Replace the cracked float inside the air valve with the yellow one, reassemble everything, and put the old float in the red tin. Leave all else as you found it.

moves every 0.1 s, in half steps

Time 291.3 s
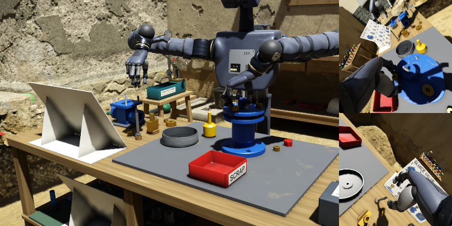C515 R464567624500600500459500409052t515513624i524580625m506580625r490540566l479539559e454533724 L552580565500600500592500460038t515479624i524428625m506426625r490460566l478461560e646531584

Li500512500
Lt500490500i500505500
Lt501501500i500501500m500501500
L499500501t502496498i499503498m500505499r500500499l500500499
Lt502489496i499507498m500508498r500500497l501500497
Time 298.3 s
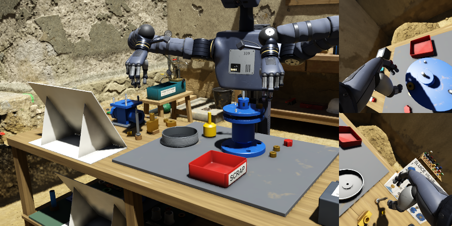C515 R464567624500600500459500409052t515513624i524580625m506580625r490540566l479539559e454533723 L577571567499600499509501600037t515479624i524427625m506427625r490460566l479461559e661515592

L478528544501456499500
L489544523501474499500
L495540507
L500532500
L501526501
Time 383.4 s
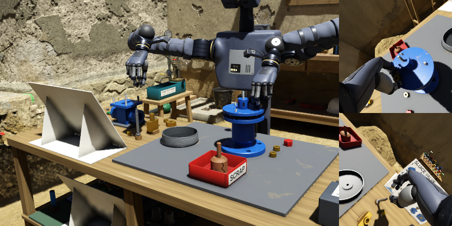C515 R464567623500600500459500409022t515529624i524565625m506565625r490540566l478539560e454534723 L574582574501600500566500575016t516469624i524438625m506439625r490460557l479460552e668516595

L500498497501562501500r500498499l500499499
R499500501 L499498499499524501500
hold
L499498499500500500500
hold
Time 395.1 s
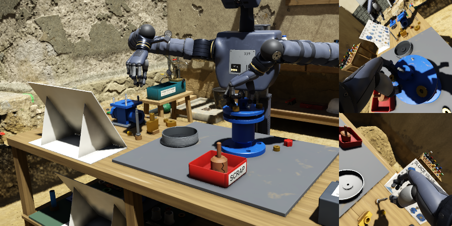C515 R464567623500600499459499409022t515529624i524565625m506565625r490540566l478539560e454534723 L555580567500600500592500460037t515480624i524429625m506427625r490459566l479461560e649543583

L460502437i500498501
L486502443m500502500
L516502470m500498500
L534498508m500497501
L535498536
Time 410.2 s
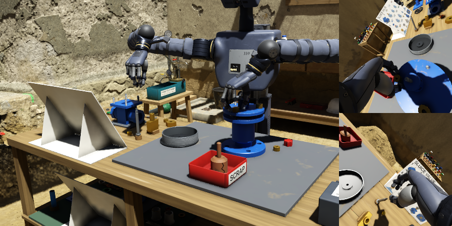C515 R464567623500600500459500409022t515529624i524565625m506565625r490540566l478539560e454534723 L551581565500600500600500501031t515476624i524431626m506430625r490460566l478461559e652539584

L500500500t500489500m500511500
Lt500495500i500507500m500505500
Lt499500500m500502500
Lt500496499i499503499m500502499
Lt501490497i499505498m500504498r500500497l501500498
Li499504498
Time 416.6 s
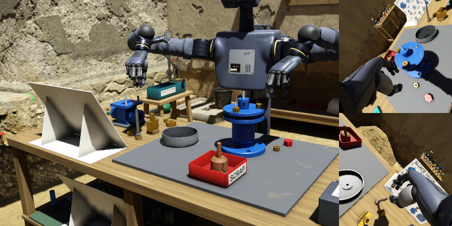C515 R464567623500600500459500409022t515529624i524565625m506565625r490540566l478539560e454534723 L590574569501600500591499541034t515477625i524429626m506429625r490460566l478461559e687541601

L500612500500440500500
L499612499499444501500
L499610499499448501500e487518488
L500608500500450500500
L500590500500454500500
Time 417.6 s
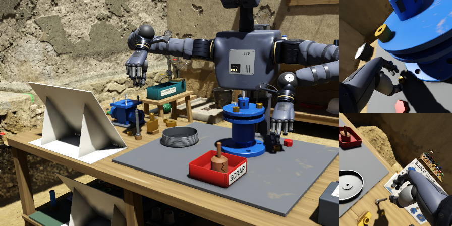C515 R464567623500600500459500409022t515529624i524565625m506565625r490540566l478539560e454534723 L590615569500600500542500591034t515477625i524429626m506429625r490460566l478461559e681551596

hold
hold
L500514500
L500528500
L501534501
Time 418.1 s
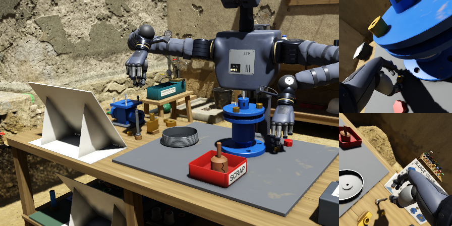C515 R464567623500600500459500409022t515529624i524565625m506565625r490540566l478539560e454534723 L590618569500600500543500590034t515477625i524429626m506429625r490460566l478461559e681552596

L501530501
L500518500
L500506500
hold
Lt500495500i500506500m500504500
Lt500489500i500512500m500512500
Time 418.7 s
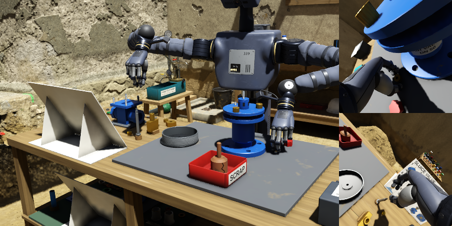C515 R464567623500600500459500409022t515529624i524565625m506565625r490540566l478539560e454534723 L590622569500600500543500590032t515477625i524430626m506429625r490460566l478461559e680554596

Lt500495499i500503499m500502499r500500499
Lt500497500i500504500m500502500r500499500
Lt500499499i500503499m500501500
Lt500493498i499507499m500505499r500500499l500500499
Lt501489497i499507498m500507498r500500497l501500497
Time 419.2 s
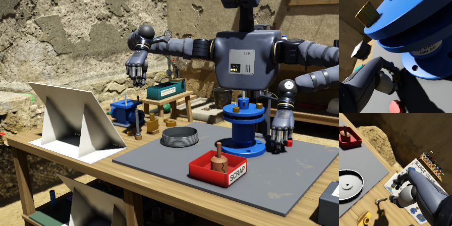C515 R464567623500600500459500409022t515529624i524565625m506565625r490540566l478539560e454534723 L590622569500600500543500590018t515470624i524437626m506436625r490459566l478461559e680554596

Lt501492498i499505499m500504499
Lt501491498i499505499r500500497
Lt501489497i499506498m500504498r500500497l501499498
Lt502488497i499507498m500505498l501500498
Lr500500497l500500498
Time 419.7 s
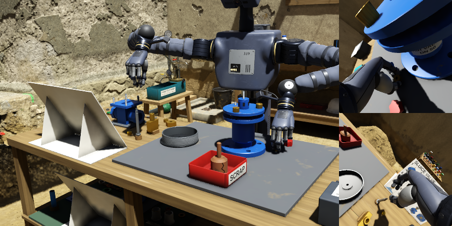C515 R464567623500600500459500409022t515529624i524565625m506565625r490540566l478539560e454534723 L590622569500600500543500590016t515469624i524438625m506438625r490460561l479460555e680554596

Lr500500497l500500498
R501502499 L500498500l500500498
R511520488500508500500 L500490500r500499497l500499498
R521540476500516500500 L500476500
R529558463500522500500 L500448500500506500500
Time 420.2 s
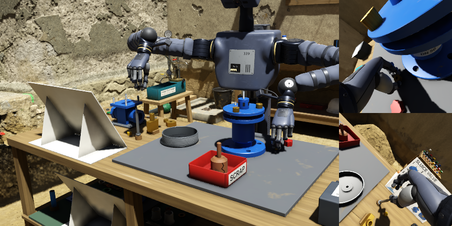C515 R466572621500600499454500411022t515529624i524565625m506565625r490540566l478539560e454534719 L590619569500600500543500591016t515468624i524438626m506438625r490459558l479460552e681553596

R536570457500526500500 L500420500500512500500r499499499l500499499
R541576453500528500500 L500402500500516500500e518462511
R541576453500530500500 L500398500501518499500t502488497l500499499
R539576454500530500500 L499396501500522500500t502486496i498508497m500506498r500499499
R539578454500530500500 L497398503500522500500t502485495i498509497
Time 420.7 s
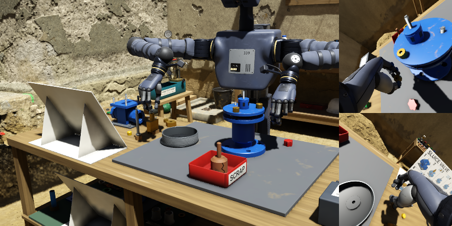C515 R476592608500600500432500426022t515529624i524565625m506565625r490540566l478539560e456537699 L590594569500600500556500583015t515468624i524438626m506438625r490458557l478458551e685545599

R539576454499528501500 L488400508500522500500t502484495i498510497m500507498r500499499
R538572455499526501500 L472404514500524500500
R529558463500524500500 L452420527500524500500m500507497e464464478
R520540474500520500500e525516450 L433440539501524499500e448462469
R511522488499512499500 L418464546501524499500e434472462
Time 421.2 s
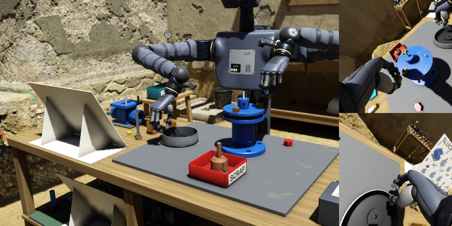C515 R485609597500600500417500444022t515529624i524565625m506565625r490540566l478539560e463545679 L580571575500600500573500568015t515468624i524438626m506438625r490457556l478458551e678536595

L411482550500522500500e426476462
L411496550500520500500e421478466
L415502549500520500500
L437514538500518503500t502489497i498507498m500504499
L461522522500514503500
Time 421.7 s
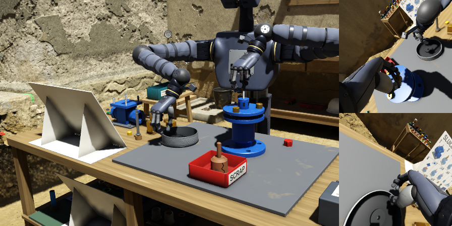C515 R485610597500600499416500446022t515529624i524565625m506565625r490540566l478539560e463545678 L558570588500600500585500553015t515468624i524438626m506438625r490457556l478458551e658532586

L484516509500508500500t502487496i498508497m500505498
L497506503t501489497i499508498m500504498
hold
L501500501
hold
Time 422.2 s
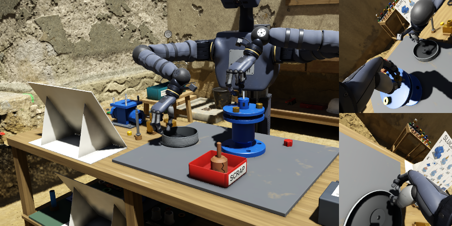C515 R486610597500600499416500446022t515529624i524565625m506565625r490540566l478539560e463545678 L556572589501600500587500550015t515468624i524438626m506438625r490457556l478458551e656533586

hold
L499508501500500503500
L497518503
L499524501
L500526500
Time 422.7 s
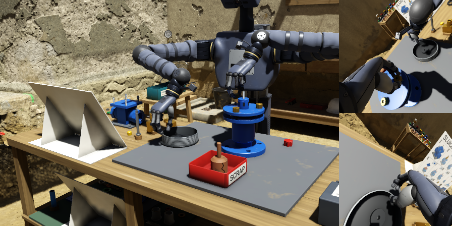C515 R486610597500600499416500446022t515529624i524565625m506565625r490540566l478539560e463545678 L555576589499600500587501550015t515468624i524438626m506438625r490457556l478458551e656534585

L500524500
L500520500
L500512500
hold
Lt502488497i498508497m500505498
Lt502489497i498507497
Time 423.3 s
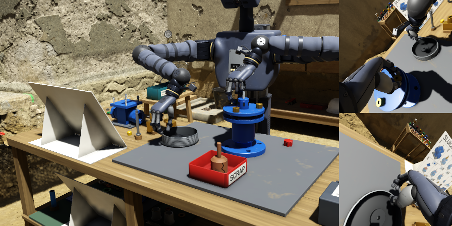C515 R486610597500600499416500446022t515529624i524565625m506565625r490540566l478539560e463545678 L555580589499600500587501550015t515468624i524438626m506438625r490457556l478458551e657537585

L500500503500508500500
L500500503500538500500
L501500501500570500500t503488497i499508498e518510505
L501500501500586500500t503487496m500506498
L500500503500586500500t502488497
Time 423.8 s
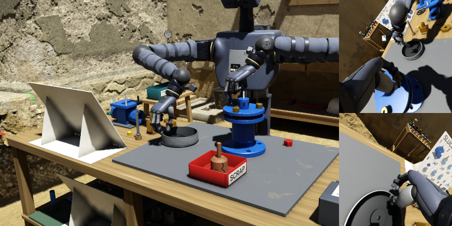C515 R486610597500600499416500446022t515529624i524565625m506565625r490540566l478539560e463545678 L555580589500600500600500508015t515468624i524438626m506437625r490457556l478458551e659539586

L500500503500558500500t500495499i499504499m500502499
L500498503500524500500t500501500i499499500m500499500
Lt500502500i499497500m500498500
Lt500503500i500496500m500497500
L501500501t500503500i500496500m500496500
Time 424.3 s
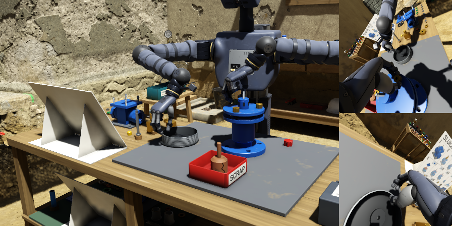C515 R486610597500600499416500446022t515529624i524565625m506565625r490540566l478539560e463545678 L555580589500600500598500482020t515471625i524436626m506435625r490457556l478458551e657541585

Lt500506500i500494500m500493500r500500503l500501503
Lm500495500r500501504
Lr500502507l501502506
hold
Lt500501500i500499500r500500504l500500503
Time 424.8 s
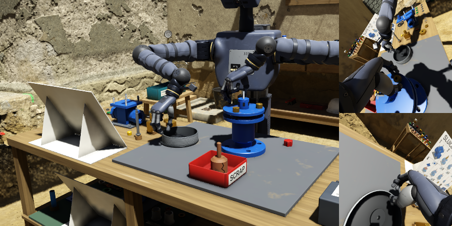C515 R486610597500600499416500446022t515529624i524565625m506565625r490540566l478539560e463545678 L555580589500600500598500482032t515476625i524430626m506429625r490459562l479461556e657541585

L500500503484486501500t500503500i500497500m500497500r500500502l500500502
L501502507464468502500r500500502l500500502
L499500511456460502500m500498500
L499500511455460500500r500500502
L497500505469474501500
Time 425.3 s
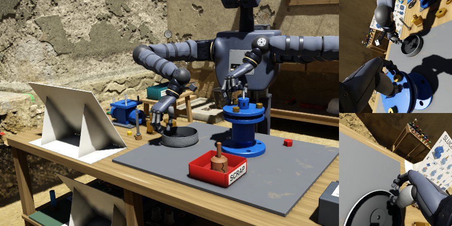C515 R486610597500600499416500446022t515529624i524565625m506565625r490540566l478539560e463545678 L556580590503596471600499509037t515479625i524427626m506427625r490459565l478461559e656535585

L496498501487490501500r500501501
hold
L501500499
hold
hold
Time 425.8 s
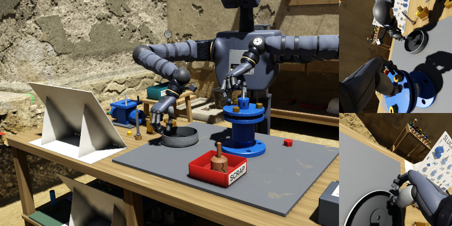C515 R486610597500600499416500446022t515529624i524565625m506565625r490540566l478539560e463545678 L555580590504594466599500513038t515479625i524427626m506427625r490460566l478461559e654535585

L507500481500498500500
L515500463500496500500
L524502470
L530500492
L521498521
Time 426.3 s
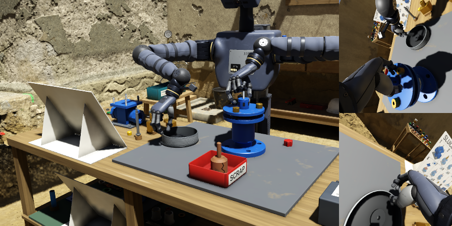C515 R486610597500600499416500446022t515529624i524565625m506565625r490540566l478539560e463545678 L560580584505594466599500515038t515479625i524426626m506427625r490460566l478461559e660536586

L509498546
L502500562i501505499
L499500565i501512499e482486495
L483500544i500514498
L471500507i500505499m502513498
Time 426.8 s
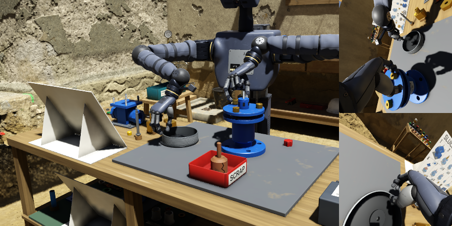C515 R485610597500600499416500446022t515529624i524565625m506565625r490540566l478539560e463545678 L559580595505594466599501515040t515479625i523428625m506421626r490460566l478461559e656534585

L480502456i500499500m501510498
L501502426m500502500
L523502445m500499500
L532498485
L523498523m500498500
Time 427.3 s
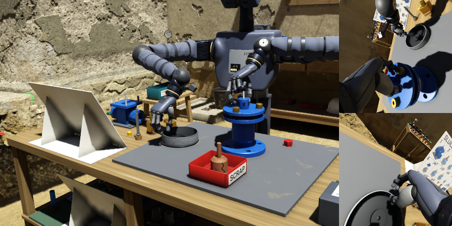C515 R486610597500600500416500446022t515529624i524565625m506565625r490540566l478539560e463545678 L560580584505594466599500515037t515479625i523427625m507428625r490460566l478461559e660536586

L506498546
L499500562e485484498
L499500565i501512499e480484496
L486500545i501514499m501506499
L473498506i500506500m501512498
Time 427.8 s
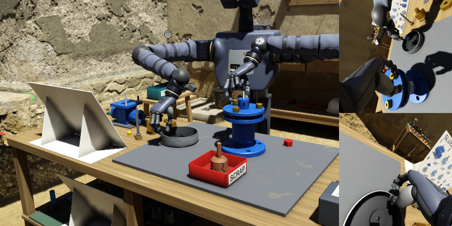C515 R485610597500600499416500446022t515529624i524565625m506565625r490540566l478539560e463545678 L559580595505594466599500515040t515479625i523428625m506421626r490460566l478461559e656534585

L478500455i501500500m500509498
L498504426i500497500m500503499
L521502446m500499500
L532498485
L523496523
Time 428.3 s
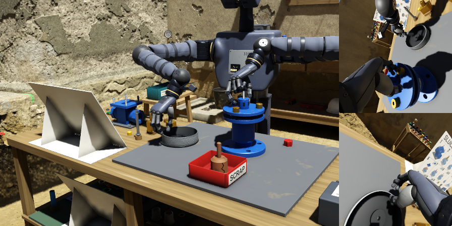C515 R486610597500600500416500446022t515529624i524565625m506565625r490540566l478539560e463545678 L560580584505594466599500515037t515479625i524426625m506428625r490460566l478461559e660536586

L509500546
L501502561i501506500
L499500565i501513500e482484495
L485500543i500514499
L473500506i500505499m501512498
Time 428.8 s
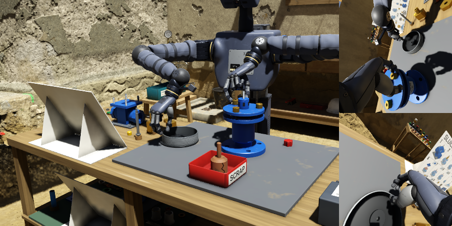C515 R485610597500600499416500446022t515529624i524565625m506565625r490540566l478539560e463545678 L559580595505594466599501515040t515479625i524428626m506421626r490460566l478461559e656534585

L480500456i500499500m500509499
L500502428m500502500
L520502444
L531500483m500498500
L523498523i500499500
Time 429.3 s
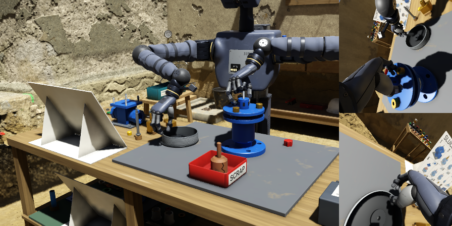C515 R486610597500600500416500446022t515529624i524565625m506565625r490540566l478539560e463545678 L560581584505594466599500515037t515479625i524427626m506428625r490460566l478461559e660536586

L509498546
L501500561i501505499
L499500565i501512499
L486500545i500514498e466486492
L471498507i499506499m502513498
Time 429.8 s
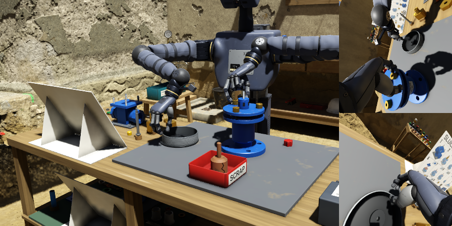C515 R485610597500600499416500446022t515529624i524565625m506565625r490540566l478539560e463545678 L559581595505594466599500515040t515479625i524428625m506421626r490460566l478461559e656534585

L480498456i499500500m500509498
L500504428i500497501m500503500
L522504443m500499500
L532498482
L523496523
